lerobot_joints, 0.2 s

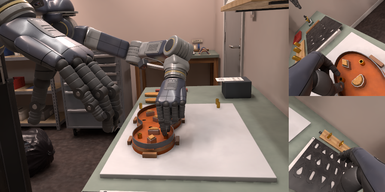R joints 85 69 -48 103 71 -97 2, 418 -443 215, 0 0 -100, 100 0 0, 96, tips 15 -12 123, 21 106 124, 4 106 125, -13 107 122, -28 104 102. L joints 12 70 -75 67 95 -67 -49, 495 -78 56, -2 -5 -100, 10 99 -5, 8, tips 15 -30 125, 15 -60 126, 6 -45 63, -10 -42 56, -22 -42 51. Torso joints 572. Base. Camera 593 -780 331, -20 95 -24, 98 20 -6
{"right_j1.pos": 84.9, "right_j2.pos": 69.0, "right_j3.pos": -47.9, "right_j4.pos": 102.6, "right_j5.pos": 71.4, "right_j6.pos": -96.6, "right_j7.pos": 1.9, "right_grip.pos": 100, "right_thumb_x.pos": 14.9, "right_thumb_y.pos": -12.0, "right_thumb_z.pos": 123.1, "right_index_x.pos": 21.1, "right_index_y.pos": 105.6, "right_index_z.pos": 124.2, "right_middle_x.pos": 3.9, "right_middle_y.pos": 106.3, "right_middle_z.pos": 125.3, "right_ring_x.pos": -12.5, "right_ring_y.pos": 106.7, "right_ring_z.pos": 121.6, "right_little_x.pos": -28.1, "right_little_y.pos": 104.3, "right_little_z.pos": 102.2, "left_j1.pos": 12.4, "left_j2.pos": 69.8, "left_j3.pos": -75.3, "left_j4.pos": 67.3, "left_j5.pos": 95.1, "left_j6.pos": -67.3, "left_j7.pos": -49.1, "left_grip.pos": 8, "left_thumb_x.pos": 14.5, "left_thumb_y.pos": -29.8, "left_thumb_z.pos": 124.6, "left_index_x.pos": 15.4, "left_index_y.pos": -60.4, "left_index_z.pos": 126.1, "left_middle_x.pos": 6.3, "left_middle_y.pos": -44.8, "left_middle_z.pos": 63.0, "left_ring_x.pos": -10.2, "left_ring_y.pos": -41.7, "left_ring_z.pos": 56.1, "left_little_x.pos": -22.0, "left_little_y.pos": -41.7, "left_little_z.pos": 50.9, "t1.pos": 572.2, "forward.pos": 0.0, "left.pos": 0.0, "turn_left.pos": 0.0}

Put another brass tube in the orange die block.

{"right_j1.pos": 85.0, "right_j2.pos": 69.0, "right_j3.pos": -47.9, "right_j4.pos": 102.7, "right_j5.pos": 71.3, "right_j6.pos": -96.6, "right_j7.pos": 2.0, "right_grip.pos": 100, "right_thumb_x.pos": 14.9, "right_thumb_y.pos": -12.0, "right_thumb_z.pos": 123.1, "right_index_x.pos": 21.1, "right_index_y.pos": 105.6, "right_index_z.pos": 124.3, "right_middle_x.pos": 3.9, "right_middle_y.pos": 106.3, "right_middle_z.pos": 125.3, "right_ring_x.pos": -12.6, "right_ring_y.pos": 106.7, "right_ring_z.pos": 121.6, "right_little_x.pos": -28.2, "right_little_y.pos": 104.3, "right_little_z.pos": 102.2, "left_j1.pos": 17.5, "left_j2.pos": 71.0, "left_j3.pos": -76.7, "left_j4.pos": 73.6, "left_j5.pos": 94.0, "left_j6.pos": -66.1, "left_j7.pos": -42.2, "left_grip.pos": 10, "left_thumb_x.pos": 14.6, "left_thumb_y.pos": -29.6, "left_thumb_z.pos": 124.6, "left_index_x.pos": 14.6, "left_index_y.pos": -65.0, "left_index_z.pos": 126.0, "left_middle_x.pos": 6.3, "left_middle_y.pos": -43.6, "left_middle_z.pos": 69.2, "left_ring_x.pos": -10.2, "left_ring_y.pos": -40.6, "left_ring_z.pos": 61.3, "left_little_x.pos": -21.5, "left_little_y.pos": -40.0, "left_little_z.pos": 55.7, "t1.pos": 572.5, "forward.pos": 0.0, "left.pos": 0.0, "turn_left.pos": 0.0}
